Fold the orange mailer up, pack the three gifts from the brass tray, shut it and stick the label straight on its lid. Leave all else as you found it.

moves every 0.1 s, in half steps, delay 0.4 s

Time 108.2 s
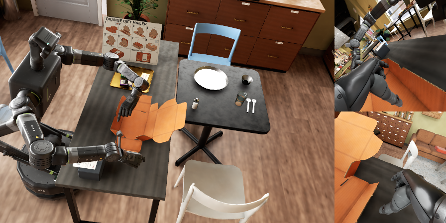C547 R498830462504591541600500491058t515497625i515596625m506543574r490541566l479539560e398770423 L473827535481594473558533575071t515512623i515396624m506456574r490460566l478461559e445795618

R505524549516500488500 L488550493
R503522564511500485500e509516508 L498534499503492495500
R502514561503500486500e515500511 L504524497502486497500
R502508549501500489500e513494510 L504526500503486499500i500498499
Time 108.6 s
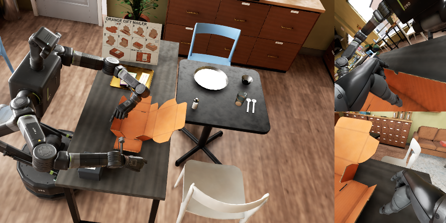C547 R501834462505585552600500490058t515497625i515596625m506543574r490541566l479539560e399775423 L468832532480596479572529562071t515512623i515396624m506456574r490460566l478461559e446796611

R502504538504500493500
R502502524
R503502515502500501500 Lt501498501
R504500509501500507500 Lt501498501
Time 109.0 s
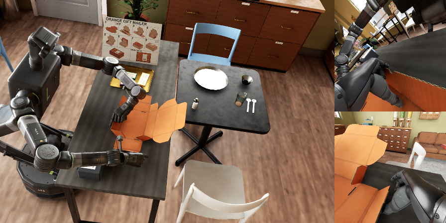C547 R502838475514581557599490490058t515497625i515596625m506543574r490541566l479539560e401778425 L467836530488598482569521569072t514513623i515395624m506456574r490460566l478461559e445797612

R508494507502500513500t500501500 Li499497499
R513488510506498522500
R515480513512498532500 Lt501498501i499497499
R517478519517500539500t502502500
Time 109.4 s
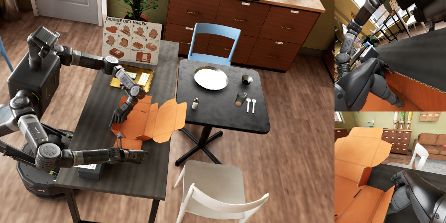C547 R503838478513580558599491490059t515496624i515596625m506543574r490541566l479539560e403778426 L467836530488598483569520569072t514513623i516396624m506457574r490460566l478461559e446797612

R517478523521502544500t503503500 Lt501498501
R519480527526504544500t504503500 L502516505490494510500
R520480530529504542500 L506512506482488515500i500501500
R522482535530506540500t505502501 L509512505480482519500t502495502
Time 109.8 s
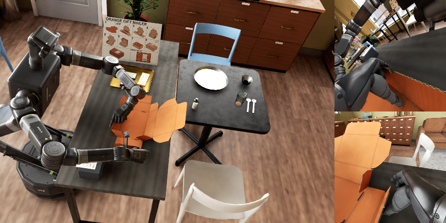C547 R505835480496576565599513491059t512496624i515596625m506543574r490541566l479539560e409779431 L468836530489598484569520570073t515513623i515393623m506457574r490460566l478461559e446797612

R521484540530508540500t506502501 L510512503481476517500t502494502
R519486543527512538500 L510514503482474515500t502493502i500501500e485532531
R514490545524514534500t505502501 L509514505481474514500i500501501e484532532
R510494543519514527500 L507514504481474514500t504494503e481534533
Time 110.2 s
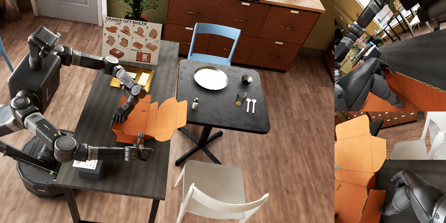C547 R508831486477557579590543495058t513497624i515596625m506543574r490541566l479539560e420782443 L469835530485596476563528573075t515515622i515394623m506457574r490460566l478461559e445799615

R508496543514512519500e511518529 L508514502481472513500
R502498538t501503501e503516511 L506516501485478510500t506494503
R498500529502502501500e498508499
R489498519499498493500t500504501e485498473 L497522501492496507500t507494502
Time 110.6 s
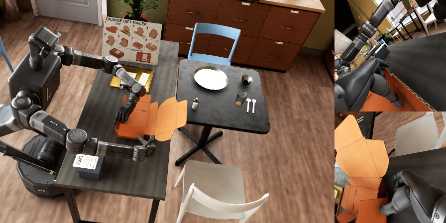C547 R512828495473535590577564498059t517496624i515596625m506543574r490541566l479539560e427786456 L472834530485592465547538580073t512513622i516393623m506457574r490460566l478461559e443802621

R473498512495498488500t499503500 Lt507494502i499501500
R462496506493498484500t497503500 Lt508494502
R458494506494498483500t495502500
R456494510494496483500 Lt508495502
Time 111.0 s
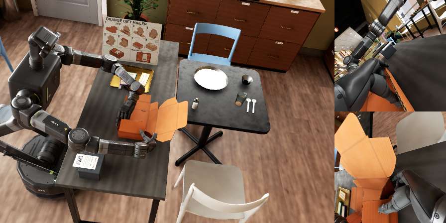C547 R511827502474531591576565499058t519497625i515596625m506543574r490541566l479539560e427787455 L473833530487591460539542582072t512513623i516394624m506457574r490460566l478461559e441803625

R456492510494498483500t494501500i501494502
R466496511496500486500t494501499i501494501
R481500513499504493500t494500499 Li499501500
R491504516499506497500i500493501 Lt508495501
